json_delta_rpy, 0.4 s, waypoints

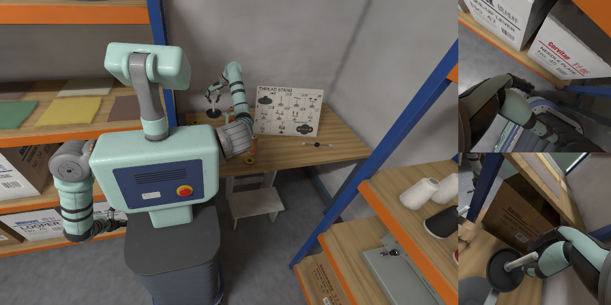R 569 -249 1021, 0 0 -100, 22 98 0, 21, tips 13 22 105, 20 56 106, 5 56 106. L 195 262 505, 6 -90 -43, -42 -42 81, 81, tips 13 10 103, 18 -89 104, 3 -89 105. Base. Camera -460 -79 1657, 69 -19 -70, -21 -98 6

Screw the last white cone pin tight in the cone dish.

{"right": {"position": {"x": 0.2, "y": -1.2, "z": 1.4}, "rotation": {"roll": 0.1, "pitch": 0.1, "yaw": 15.5}, "grip": 0.27, "thumb": {"thumb_x": 0.0, "thumb_y": 0.6, "thumb_z": 0.0}, "index": {"index_x": 0.0, "index_y": -0.3, "index_z": 0.0}, "middle": {"middle_x": 0.0, "middle_y": 0.2, "middle_z": 0.0}}, "left": {"position": {"x": -0.1, "y": 0.2, "z": 0.0}, "rotation": {"roll": -0.1, "pitch": 0.0, "yaw": 0.0}}, "base": {"forward": 0.0, "left": -0.1, "turn_left": 0.0}}
